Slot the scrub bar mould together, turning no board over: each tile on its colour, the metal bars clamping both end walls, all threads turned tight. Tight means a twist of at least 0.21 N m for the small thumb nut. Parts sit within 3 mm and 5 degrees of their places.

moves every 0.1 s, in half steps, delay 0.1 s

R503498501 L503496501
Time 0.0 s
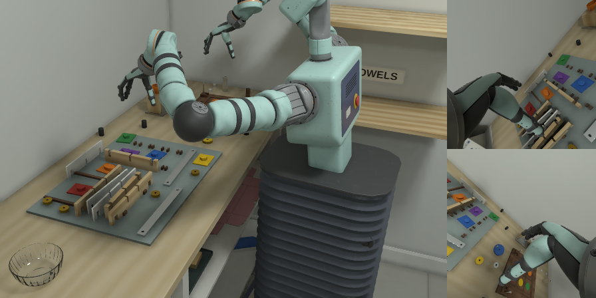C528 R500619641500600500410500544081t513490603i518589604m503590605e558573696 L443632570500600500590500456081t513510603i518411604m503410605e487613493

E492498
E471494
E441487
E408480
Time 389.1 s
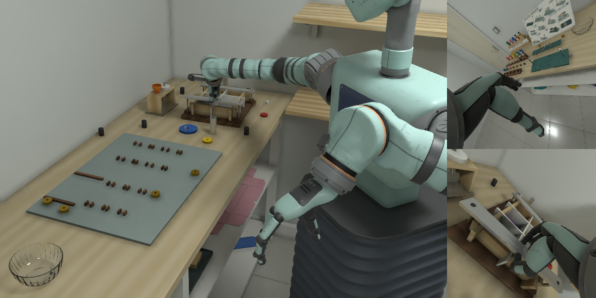C528 R494684692496600502528500596011t514523591i514555592m505538553e556630634 L528615391500600500591500542081t513510603i518411604m503410605e618591379

R501494498502508501500
hold
hold
hold
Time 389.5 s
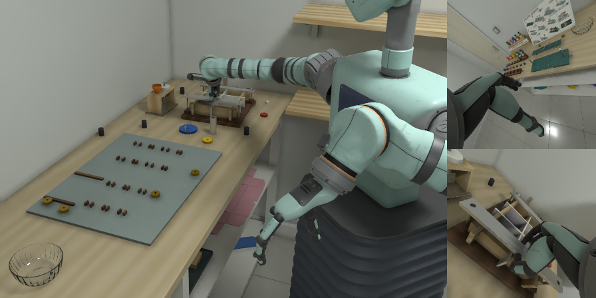C528 R494683692496600502531499595011t514523591i514555592m505538553e555630634 L528615391500600500591500542081t513510603i518411604m503410605e618591379

hold
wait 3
R504496498499500502500
R504498498
R503500500500500503500
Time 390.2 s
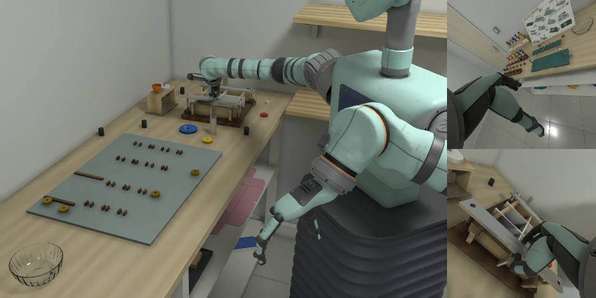C528 R494684692495600502531500595011t514523591i514555592m505538553e555631634 L528615391500600500591500542081t513510603i518411604m503410605e618591379

R503500500
R503500500
hold
hold
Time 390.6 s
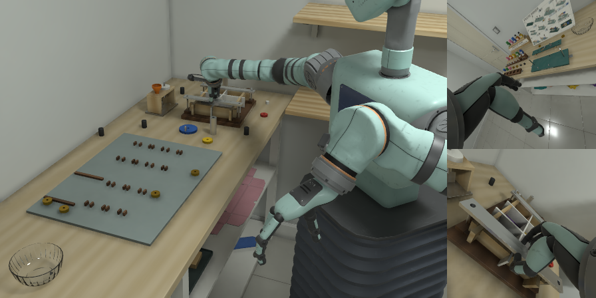C528 R494685692494600502531500595011t514523591i514555592m505538553e555631634 L528615391500600500591500542081t513510603i518411604m503410605e618591379

hold
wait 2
R503498500
R503502500
R504504498
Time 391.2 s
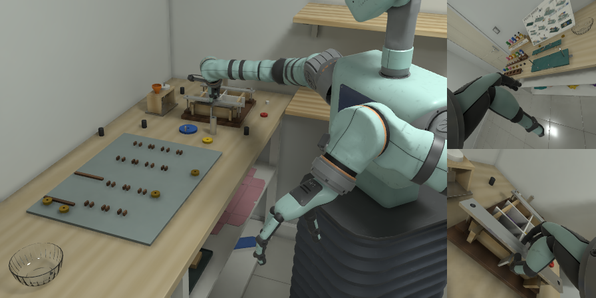C528 R494686692494600502531500595011t514523591i514555592m505538553e555631634 L528615391500600500591500542081t513510603i518411604m503410605e618591379

R504504498
R503504500
R503506500
R503504500
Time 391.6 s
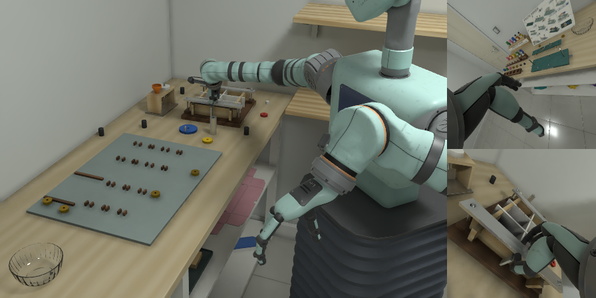C528 R494687692494600502531500595011t514523591i514555592m505538553e555632633 L528615391500600500591500542081t513510603i518411604m503410605e618591379

R501502498
hold
R504498498
hold
